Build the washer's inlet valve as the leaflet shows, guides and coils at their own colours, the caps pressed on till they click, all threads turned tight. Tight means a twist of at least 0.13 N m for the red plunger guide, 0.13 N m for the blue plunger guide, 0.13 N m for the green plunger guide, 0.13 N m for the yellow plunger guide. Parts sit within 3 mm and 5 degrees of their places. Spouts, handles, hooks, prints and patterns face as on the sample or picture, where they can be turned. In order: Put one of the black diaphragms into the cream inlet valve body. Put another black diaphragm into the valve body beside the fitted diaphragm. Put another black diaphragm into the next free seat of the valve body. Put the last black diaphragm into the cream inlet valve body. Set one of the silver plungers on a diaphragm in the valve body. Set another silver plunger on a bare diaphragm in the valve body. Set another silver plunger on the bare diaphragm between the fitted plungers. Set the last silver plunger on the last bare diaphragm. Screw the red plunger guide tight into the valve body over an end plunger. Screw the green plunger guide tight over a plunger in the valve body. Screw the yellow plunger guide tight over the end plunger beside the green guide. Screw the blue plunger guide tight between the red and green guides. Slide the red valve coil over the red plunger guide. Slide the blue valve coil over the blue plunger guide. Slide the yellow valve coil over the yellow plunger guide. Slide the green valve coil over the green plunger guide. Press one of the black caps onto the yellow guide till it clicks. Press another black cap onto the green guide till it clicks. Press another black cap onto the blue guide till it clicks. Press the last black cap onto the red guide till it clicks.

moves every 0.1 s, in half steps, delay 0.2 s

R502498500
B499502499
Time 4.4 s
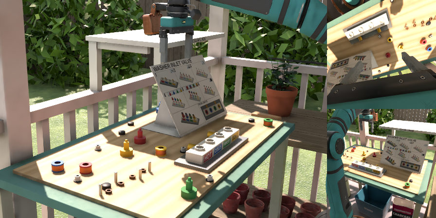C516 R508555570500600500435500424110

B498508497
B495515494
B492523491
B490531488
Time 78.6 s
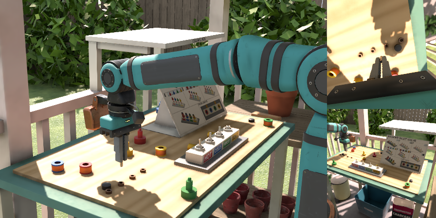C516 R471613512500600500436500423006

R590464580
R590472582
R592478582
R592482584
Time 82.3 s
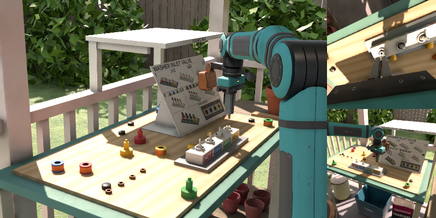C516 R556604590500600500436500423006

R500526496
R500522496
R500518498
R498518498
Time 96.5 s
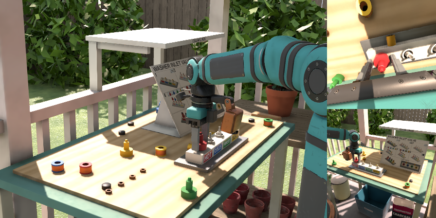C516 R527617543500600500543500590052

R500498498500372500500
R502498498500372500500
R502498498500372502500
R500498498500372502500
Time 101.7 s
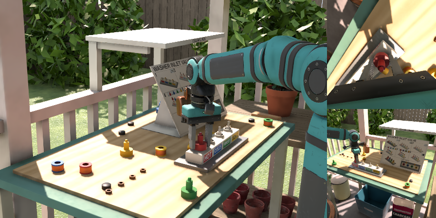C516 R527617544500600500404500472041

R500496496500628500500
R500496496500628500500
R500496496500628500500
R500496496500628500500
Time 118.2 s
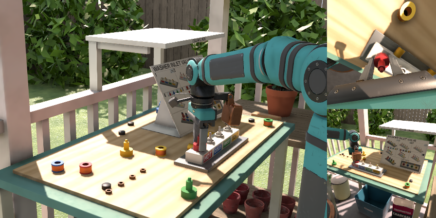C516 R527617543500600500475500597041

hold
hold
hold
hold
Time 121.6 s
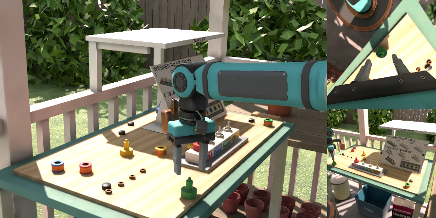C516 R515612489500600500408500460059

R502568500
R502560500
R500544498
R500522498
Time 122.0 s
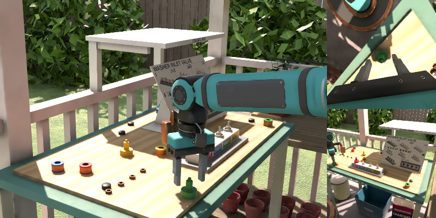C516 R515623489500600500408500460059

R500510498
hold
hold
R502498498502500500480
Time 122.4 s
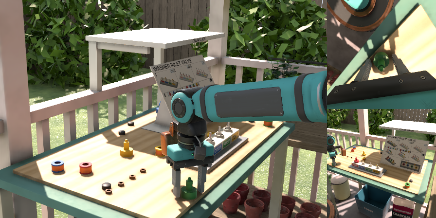C516 R515628489500600500408500460059

hold
hold
R500498498500500500496
hold
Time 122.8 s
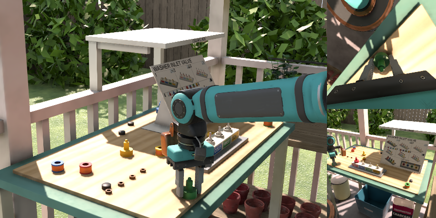C516 R515628489500600500408500460041

hold
R502478500
R504456504500496500500
R510428523500478500500
R518414546500456500500
R526418570500436500500
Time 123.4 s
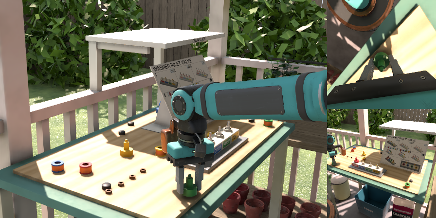C516 R516625489500600500409500459041

R531430587500422500500
R536446597500414500500
R538456601500410498500
R540466602502406498500
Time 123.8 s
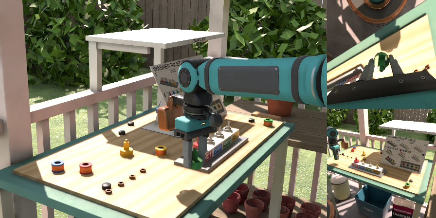C516 R520610501499600500430500429041

R540472604502404500500
R540476604500404500500
R540482604500406500500
R540486606500406498500
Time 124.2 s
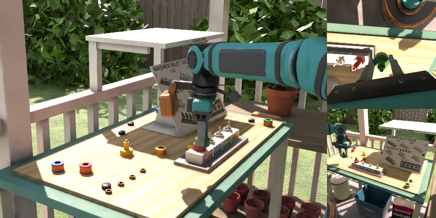C516 R527603520499600500482500402041

R540488604502404498500
R540488604502404498500
R538490603502404500500
R538492605500404500500
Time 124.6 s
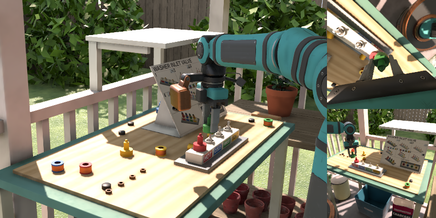C516 R534600540500600500543500410041

R538494603500404500500
R538498599502408498500
R535506591502416498500
R525520564502440498500
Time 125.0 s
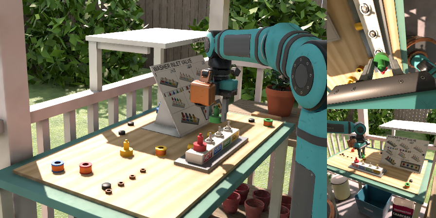C516 R542599563499600499591500459041

R513530535500464500500
R505522510
hold
hold
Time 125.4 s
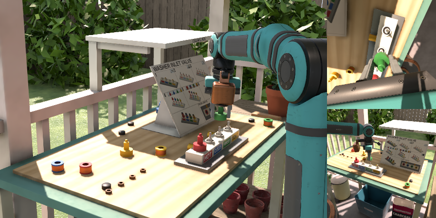C516 R546603574500600500600500492041

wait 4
R500498498
hold
hold
R498514498
R498530496
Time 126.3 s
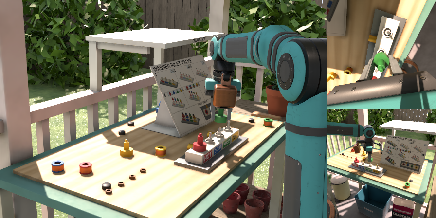C516 R547604574500600500600500494041

R498540496
R498538498
R498534498
R500530498
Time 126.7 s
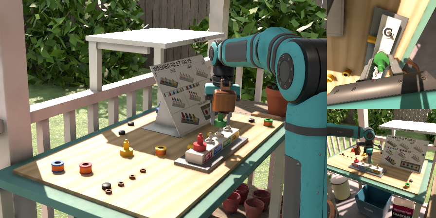C516 R547609574500600500600500494041

R500524496
R500518498
R500510498
hold
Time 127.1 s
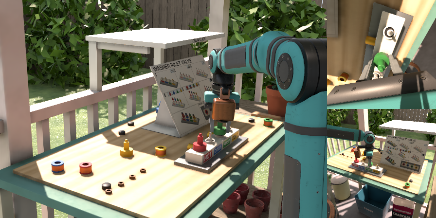C516 R547615574500600500600500494041

hold
R500506498500546500500
R498506498500592500500
R498506498500622500500
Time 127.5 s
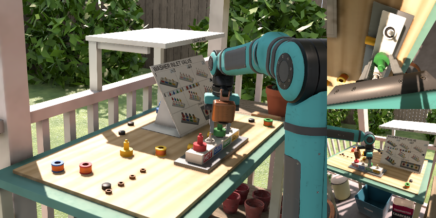C516 R547616574500600500599500487041

R498506498500628500500
R500506500500630500500
R500506500500630500500
R500506500500630500500
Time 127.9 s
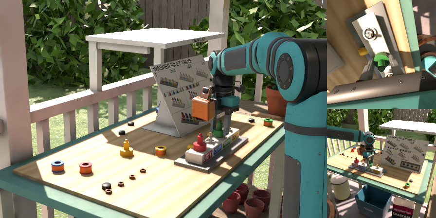C516 R546616574500600500559500419041

R500506500500630500500
R500506500500630500500
R500504500500630500500
R500504500500628500500
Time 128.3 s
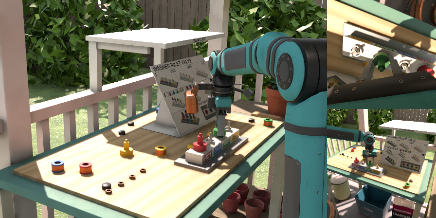C516 R546616574500600500479500402041

R500504500500628500500
R500504500500630500500
R500504500500630500500
R500504500500630500500
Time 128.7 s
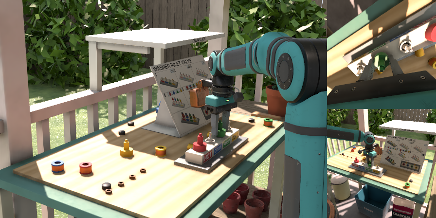C516 R547616574500600500413500450041

R500504500500630500500
R500504500500630500500
R500504500500630500500
R500504498500628500500
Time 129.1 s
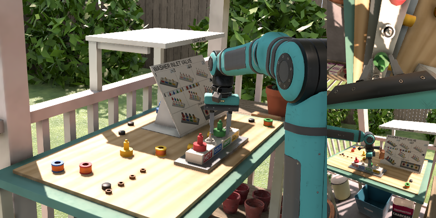C516 R547616574500600500405500531041

R500504498500628500500
R500504498500630500500
R500504498500630500500
R500504498500630500500
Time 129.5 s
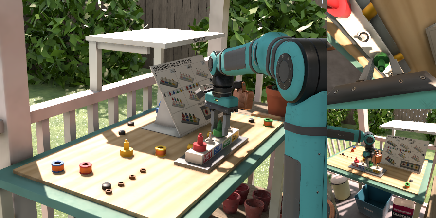C516 R547616574500600500450500586041

R500504498500630500500
R500504498500630500500
R500504498500628500500
R500504498500628500500
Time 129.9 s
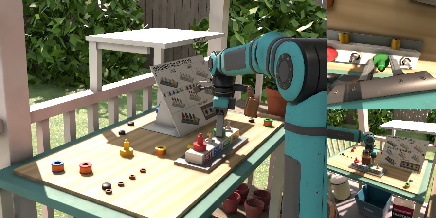C516 R547616574500600500541500591041

R500504498500622500500
R500504498500584500500
R500504498500540500500
hold
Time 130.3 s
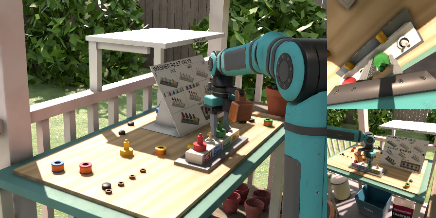C516 R547616574500600500590500544041

hold
hold
R500504498500500500511
hold
hold
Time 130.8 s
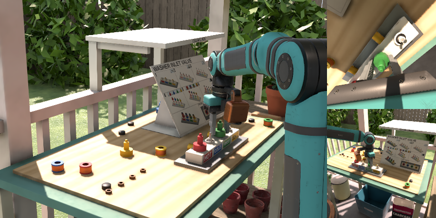C516 R547616574500600500593500536041

hold
R500496498500476500500
R500496498500432500500
R500496498500392500500
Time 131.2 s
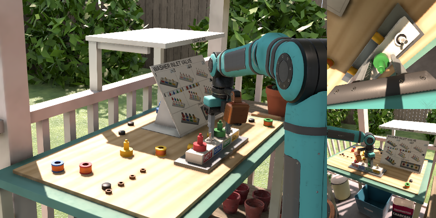C516 R547617574500600500593500536052

R498496496502374500500
R498496498502372500500
R498496498500372500500
R500498498500372500500
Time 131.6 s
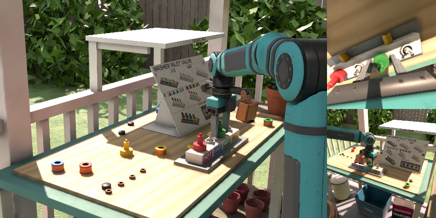C516 R547617574500600500550500587052

R500498498500372500500
R500496496502372500500
R500496498502372500500
R500496498502372500500
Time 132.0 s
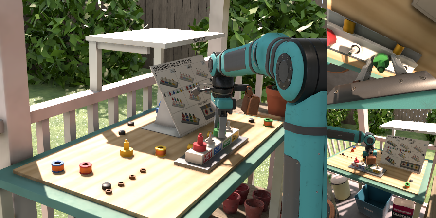C516 R547617574500600500479500598052

R500498498500372500500
R500498498500372500500
R498496498500372500500
R500496498500372500500
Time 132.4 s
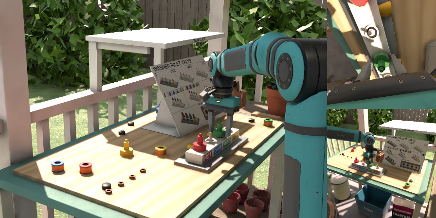C516 R547617574500600500414500550052

R500496496500372500500
R500498496500372502500
R500496498500372502500
R500496498500372502500
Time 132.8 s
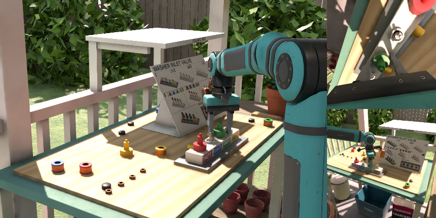C516 R547617574501600500408500460052

R500496498500372500500
R498498498500372500500
R498498498500372500500
R500498498500372500500
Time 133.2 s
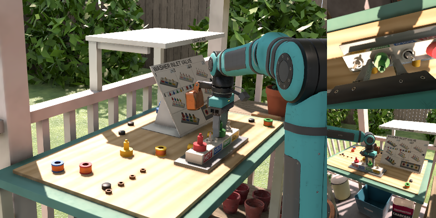C516 R547617574500600500459500409052

R500496498500372500500
R500496498500372500500
R500496498500372500500
R500498498500372500500
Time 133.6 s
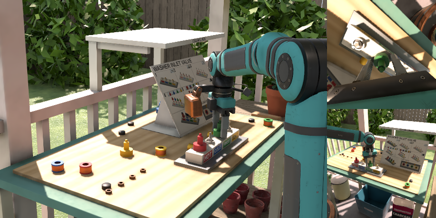C516 R547617574500600500540500408052

R500498498500372500500
R498498498500396500500
R498496498500440500500
hold
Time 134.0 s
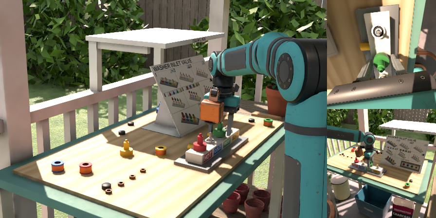C516 R547617574500600500595500469052

hold
hold
R500498498500500500486
hold
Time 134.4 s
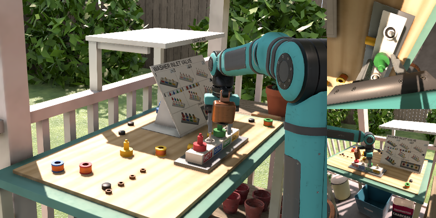C516 R546616574500600500600500495052

hold
hold
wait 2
R500498496500548500500
R500498496500594500500
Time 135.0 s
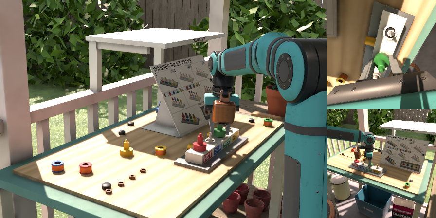C516 R547616574500600500600500495040

R500498498500624500500
R500498498500628500500
R500498498500628500500
R500498498500628500500
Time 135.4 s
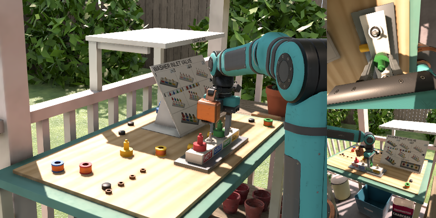C516 R547616574500600500574500433040

R500498498500628500500
R500498498500628500500
R500498498500628500500
R498498498500628500500
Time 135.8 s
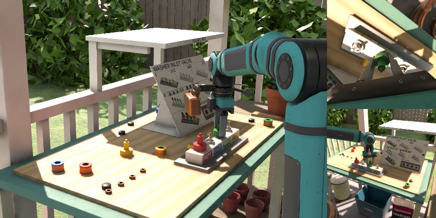C516 R547617574500600500500500400040

R498498498500628500500
R500498498500628500500
R500498498500630500500
R500498498500630500500
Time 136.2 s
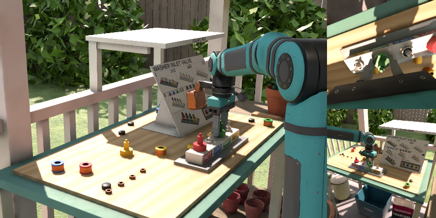C516 R547617574500600500433500426040

R500498498500628500500
R500498498500628500500
R500498498500628500500
R500496498500628500500
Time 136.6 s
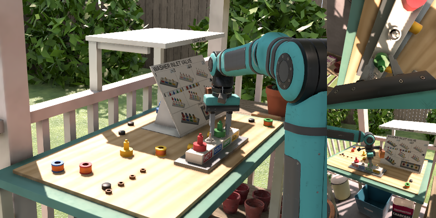C516 R547617574500600500400500501040

R500496498500628500500
R500496498500628500500
R500496498500628500500
R500496498500628500500
